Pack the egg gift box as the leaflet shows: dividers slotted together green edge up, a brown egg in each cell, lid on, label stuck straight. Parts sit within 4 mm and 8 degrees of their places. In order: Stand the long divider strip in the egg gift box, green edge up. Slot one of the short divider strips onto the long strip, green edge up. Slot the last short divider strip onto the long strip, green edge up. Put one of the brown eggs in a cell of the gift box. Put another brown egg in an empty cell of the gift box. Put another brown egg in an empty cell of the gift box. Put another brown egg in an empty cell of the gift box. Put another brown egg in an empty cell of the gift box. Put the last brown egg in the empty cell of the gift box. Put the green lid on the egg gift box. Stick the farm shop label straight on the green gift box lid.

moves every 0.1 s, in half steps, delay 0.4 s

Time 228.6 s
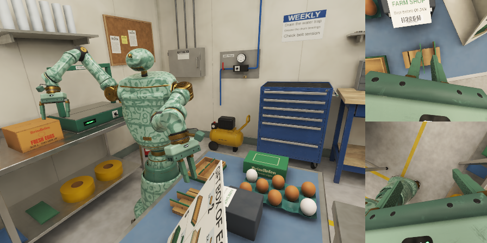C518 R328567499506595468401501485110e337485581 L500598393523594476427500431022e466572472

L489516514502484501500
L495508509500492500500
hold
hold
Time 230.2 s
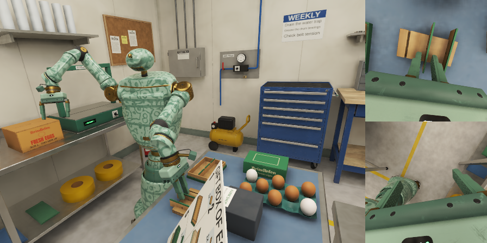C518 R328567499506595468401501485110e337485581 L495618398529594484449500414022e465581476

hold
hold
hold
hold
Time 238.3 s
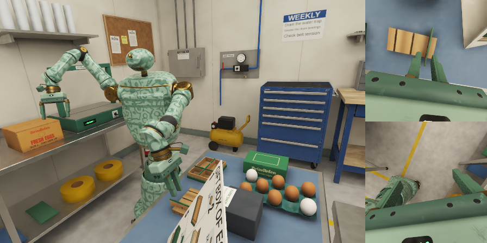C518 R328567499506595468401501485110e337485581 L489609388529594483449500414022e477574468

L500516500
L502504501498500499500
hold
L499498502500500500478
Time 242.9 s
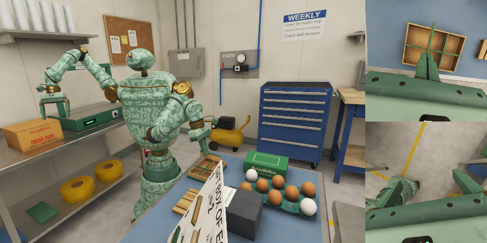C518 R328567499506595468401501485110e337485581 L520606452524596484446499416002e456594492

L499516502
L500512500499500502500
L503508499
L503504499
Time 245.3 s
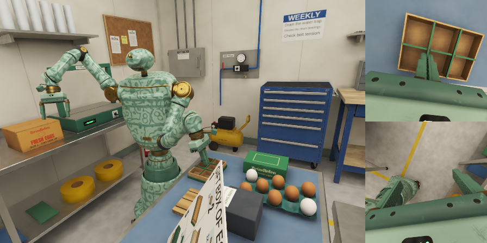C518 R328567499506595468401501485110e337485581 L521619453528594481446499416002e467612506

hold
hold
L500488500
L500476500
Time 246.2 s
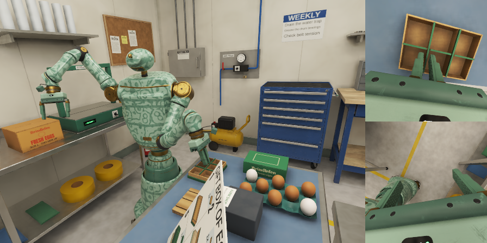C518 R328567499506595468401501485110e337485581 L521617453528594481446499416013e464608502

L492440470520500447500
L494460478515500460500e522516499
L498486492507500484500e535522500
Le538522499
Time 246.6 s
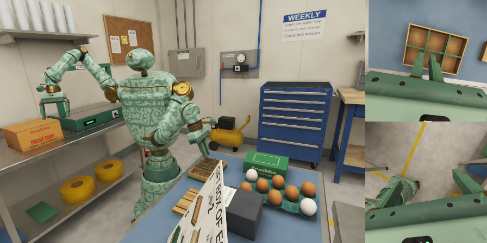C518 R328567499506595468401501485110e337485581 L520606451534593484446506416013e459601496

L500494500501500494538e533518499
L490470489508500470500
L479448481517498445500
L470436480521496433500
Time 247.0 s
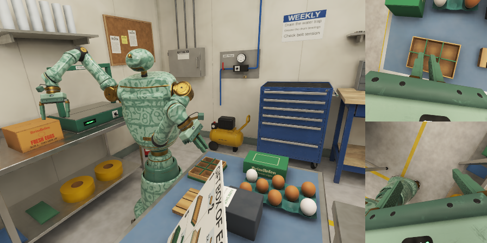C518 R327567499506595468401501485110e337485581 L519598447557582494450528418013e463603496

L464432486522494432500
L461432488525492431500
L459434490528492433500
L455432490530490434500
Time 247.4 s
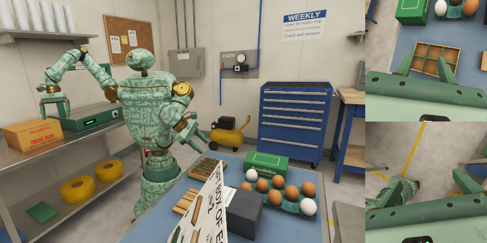C518 R327567499506595468401501485110e337485581 L516590444577564501461547421051e467605495

L450432491529490436500e496490491
L447432492529490436500
L447436492527488435500e515502490
L441438490527486432500
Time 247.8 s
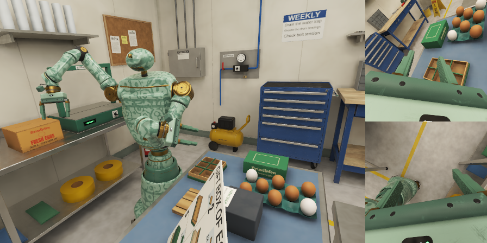C518 R328567499506595468401501485110e337485581 L508576441597519515496573432051e464603494

L438442491524484433500
L433446491523480434500
L430452493522476436500
L427458498520466440500
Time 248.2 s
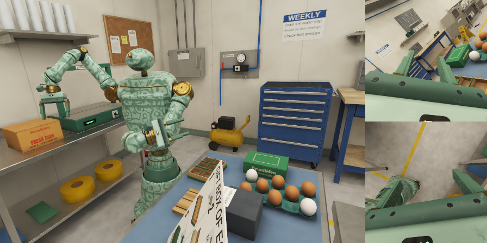C518 R328567499506595468401501485110e337485581 L497564440595476522532579447051e465602493

L425462502517458445500
L424466499516452449500e528498484
L422472493517448452500
L423476484516444454500
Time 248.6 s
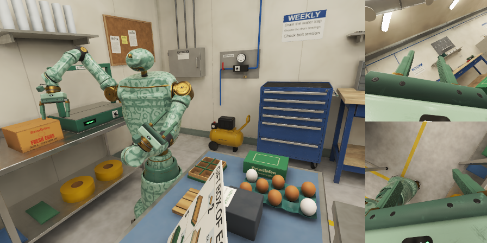C518 R328567499506595468401501485110e337485581 L481552437564428526577557471051e470603490

L424480476516442458500
L428484464516442461500
L433486453518440462500
L441488442520440463500
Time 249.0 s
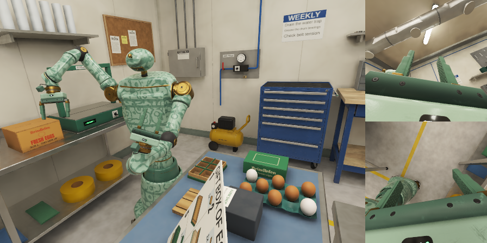C518 R328567499506595468401501485110e337485581 L466546437528409531595531503051e474602488

L449492433520440466500
L461494425521442468500
L468496421523442469500
L480496416525444470500
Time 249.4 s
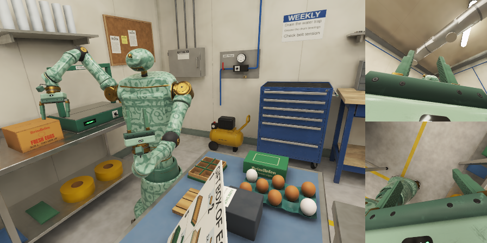C518 R328567499506595468401501485110e337485581 L448542427485403521587497550051e478601486

L492500416525446473500
L502500418526448476500
L509502419528450477500
L517504424528454480500
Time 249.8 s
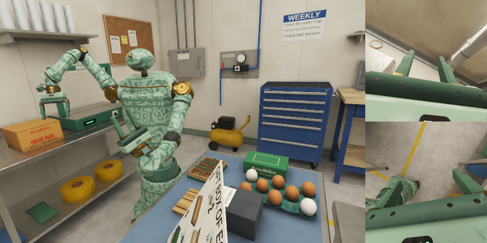C518 R328567499506595468401501485110e337485581 L440542411460409494555471578051e479601485

L523506430530456481500
L526506436531460483500
L529508443532460482500
L530510450534462483500
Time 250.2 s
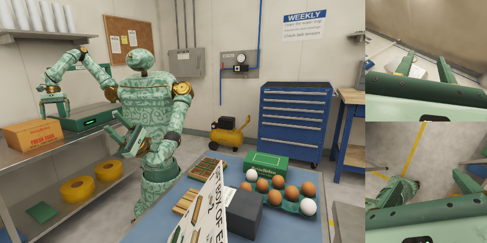C518 R328567499506595468401501485110e337485581 L440542394452421462518449584051e478601485

L530506457533466484500
L526500471529474487500
L524506484526478488500
R502498501499500502500 L523518488529480487500
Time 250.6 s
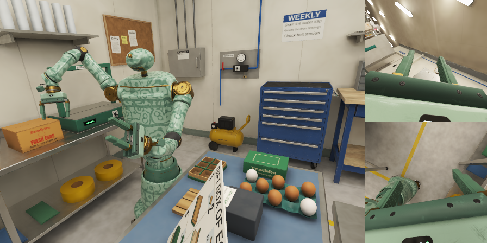C518 R328567499506595468401501485110e337485581 L445544381458438433487431572051e481602485

L516526496535482484500
L505526508540486480500
L495532525546494474500
L484538542550504471500
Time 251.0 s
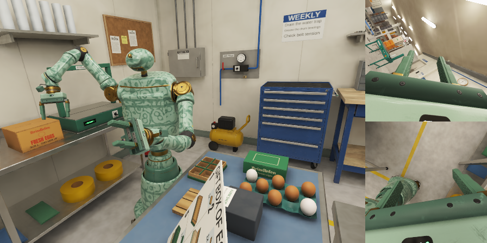C518 R328567499506595468401501485110e337485581 L450545376468457416468421552051e508594477

L471542560550514467500
L460544574547522465500
L455544583544528461500
L454544589542534460500
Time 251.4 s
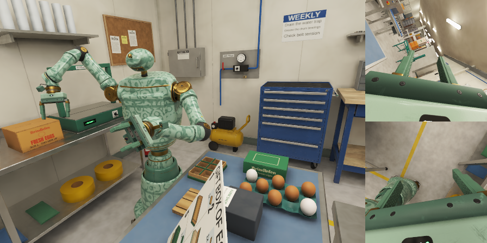C518 R327567499505595468401500485110e337485582 L451551377471483406454416529051e518586474

L460540590539538458500
L467538590536542456500
L477538589533544452500
L488540586531544451500
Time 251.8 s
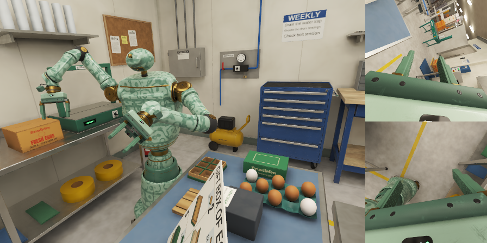C518 R328567499505595468401500485110e337485581 L444561392461524411436424508051e524575471

L504542579531540448500
L519544570527536446500
L532542556524530444500
L540538542520524447500
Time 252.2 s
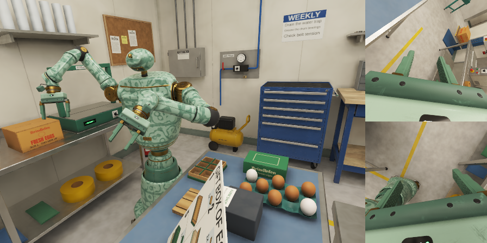C518 R328567499505595468401500485110e337485581 L437571412453563438414450514051e525564468

L538526525515516455500
L534516513511508467500
L518506506505504480500
hold
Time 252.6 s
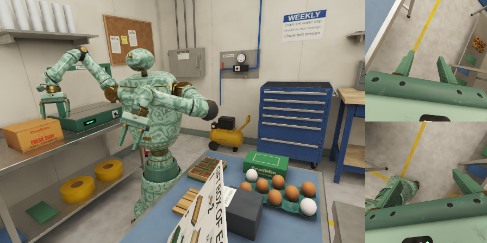C518 R328567499505595468401500485110e337485581 L442581426472587461406483530051e523556466

L499498502
hold
hold
B498503500
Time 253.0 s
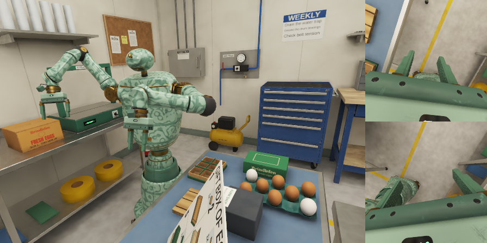C518 R328567499505595468401500485110e337485581 L448585428489594468406501535051e521552465

B496507499
B492513498
B489519497
B485524496
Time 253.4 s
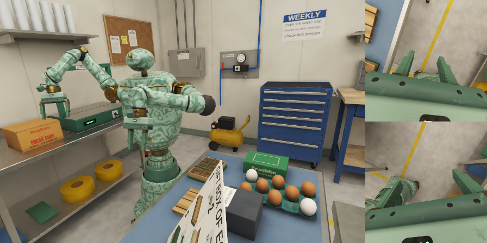C518 R328567499505595468401501485110e338485582 L448585428489594468406501535051e521552465

B482528495
B480533495
B478537494
B475540494
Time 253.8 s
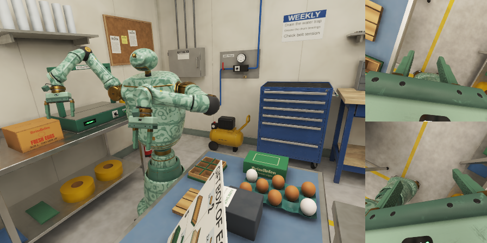C518 R334567501505595468401501486110e343485583 L454584430489594468406501535051e526552466

B473543493
B472547493
B471548493
B471548493
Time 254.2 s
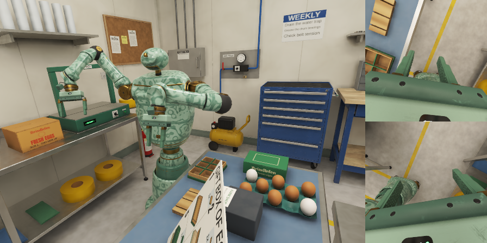C518 R352567508504595468401501488110e363485591 L470585435488594468407501537051e544552470

B470549492
B470548492
B471547493
B472546493
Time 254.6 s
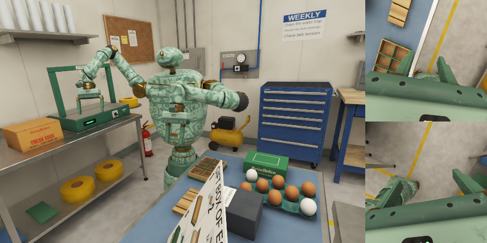C518 R373567516504595468401500490110e387485598 L490585440487594468408501539051e565552473

B473544493
B475541493
B477537494
B480533495
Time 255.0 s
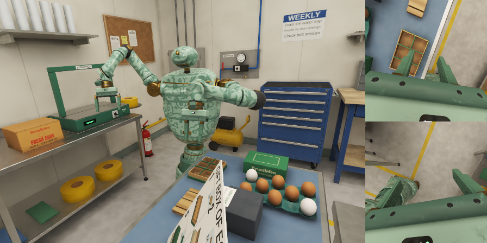C518 R392567522503595468400500492110e404485604 L507584444487594468409501541051e580552476

B483529496
B485524496
B488519497
B492513498
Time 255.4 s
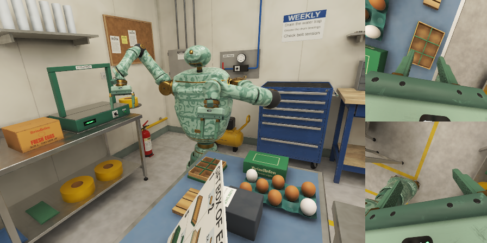C518 R412567529502595468400500494110e428485610 L525584448486594469410500543051e601552479

B495507499
B498505499
B502511497
B506524494
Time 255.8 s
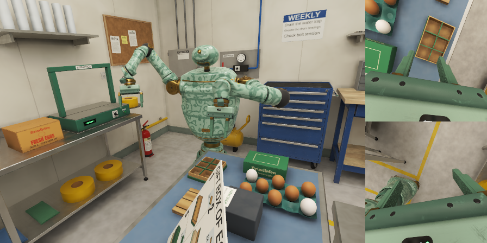C518 R420567532502595468400500495110e437485613 L533584450486594469410500543051e609552479

B508538490
B511549487
B512555485
B513559484
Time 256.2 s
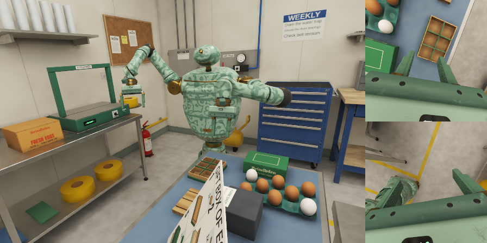C518 R424567531502594467400501496110e443485612 L536584448486594469410501544051e614552476

B513559484
B512555485
B510547487
B508535491
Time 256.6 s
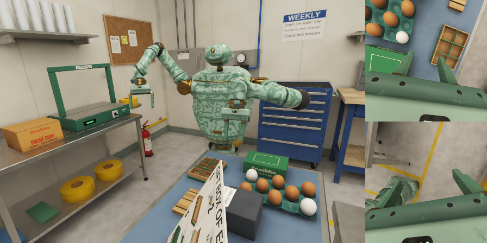C518 R441567522501595468400501500110e463485603 L549584435484594470412501548051e627552461

B505521494
hold
hold
hold
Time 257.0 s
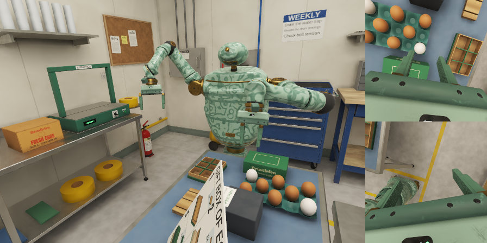C518 R455567514499595468400500504110e479485594 L560585423483594471414500551051e638552446

hold
hold
hold
hold
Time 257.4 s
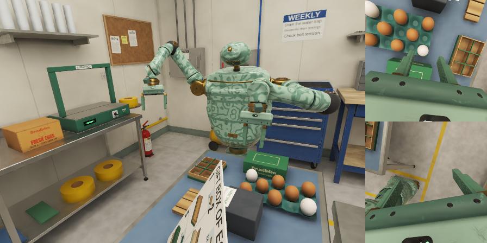C518 R456567514499595468400501504110e481484593 L560584422483594470414501552051e640552444

L495504492
L489512479
L481522465
L474530454499502502500
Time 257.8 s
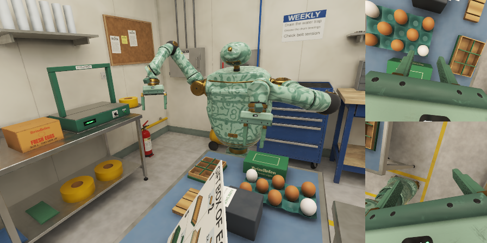C518 R456567514499595468400500504110e481485593 L561584422483594470414501552051e640552444

L467536443
L462542435496502502500
L464540439
L468534448
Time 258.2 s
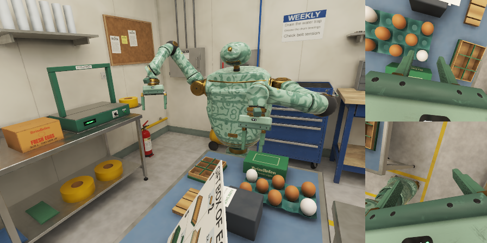C518 R456567514499595468400500504110e481485593 L557589415483594471415500552051e635556444

L477524461
L483514474
L492506486
L499502495
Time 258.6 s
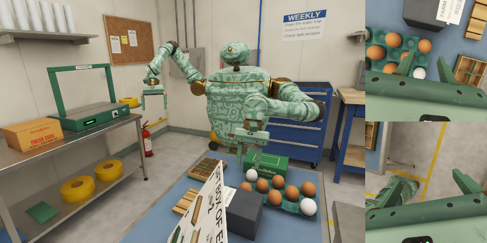C518 R456567514499595468400500504110e481485593 L550596404482594471415500553051e628560445

hold
L499498502499500502500
hold
hold
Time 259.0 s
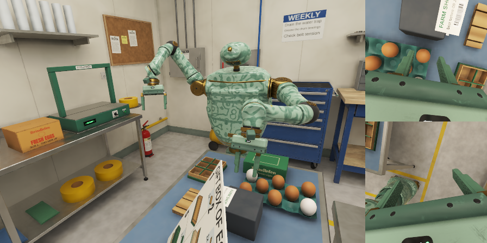C518 R456567514499595468400500504110e481485593 L547599399482594470415500553051e622562445

hold
hold
L502498501
hold
L503498499
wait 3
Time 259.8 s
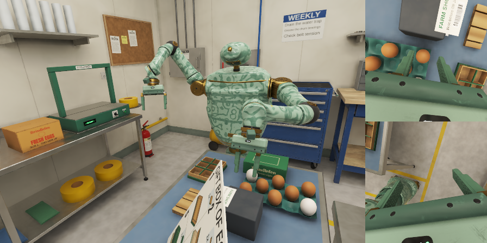C518 R456567514499595468400500504110e481485593 L547599399481593469415500553051e622562445

L502510504
L506524506
L508540507500498500500
L507548504
L502548504
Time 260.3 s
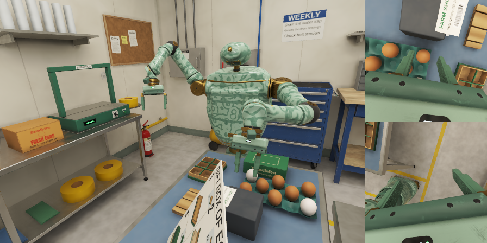C518 R456567514499595468400500504110e481485593 L547599399481593469415500553051e622562445

L502538501
L501530503
L499522502
L500512500
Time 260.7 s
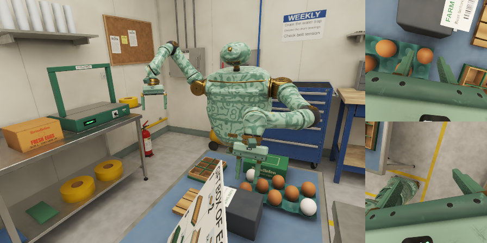C518 R456567514499595468400500504110e481485593 L549608400481593469415500552051e624566446

L500504500
hold
L502498501500500500497
hold
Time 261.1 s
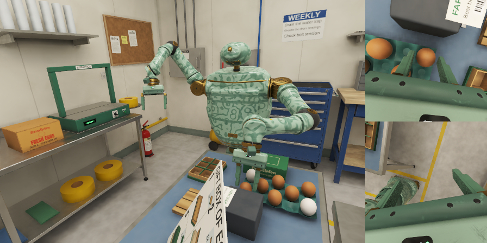C518 R456567514499595468400500504110e481485593 L549614400481593469415500552051e624570447

L500498500500500500497
hold
L499498502500500500497
hold
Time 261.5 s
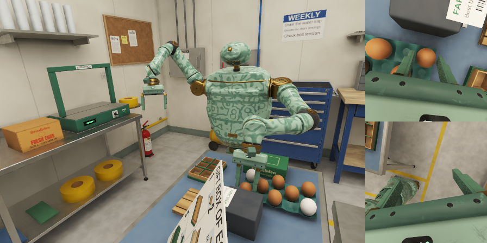C518 R456567514499595468400500504110e481485593 L549615400481593469415500552048e624570447

L502500501500500500497
L502500501
L502500501500500500497
hold
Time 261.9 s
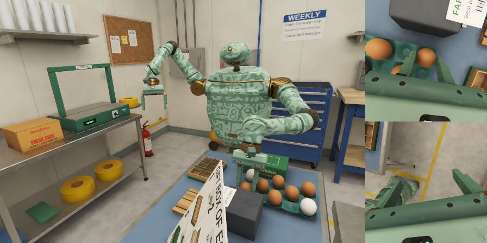C518 R456567514499595468400500504110e481485593 L549614400481593469415500552043e624570447

hold
L500484500500500500496
L500464500500500500508
L500436500
L499418506500502500500
L488408521500512500500
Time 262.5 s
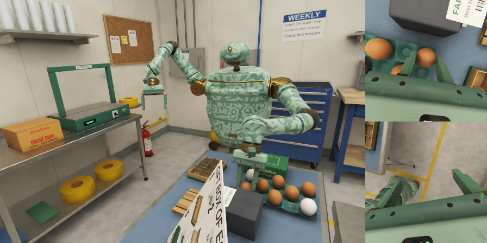C518 R456567514499595468400500504110e481485593 L549614400481593470415500552041e624570447

L476416540500524500500
L467432555500532500500
L462450564500536500500
L460470567500538500500
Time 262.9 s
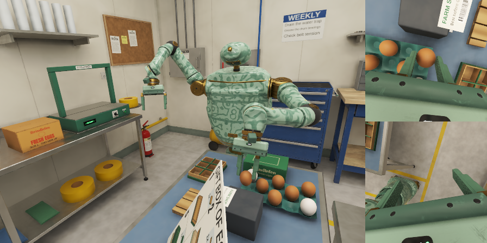C518 R456567514499595468400500504110e481485593 L548598401480593470417500555041e624562445

L461486565500540500500
L463498566502540501500
L463504566502538501500
L464516565500538500500
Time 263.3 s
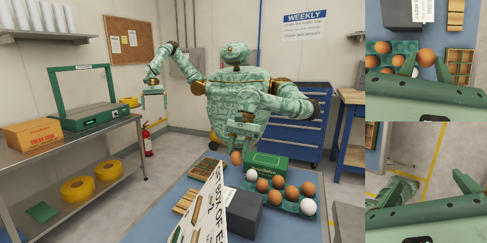C518 R456567514499595468400500504110e481485593 L541588412474593474430500572041e622558445

L464526565500538500500
L469536560502534501500
L473540554502530501500
L480536542500524500500
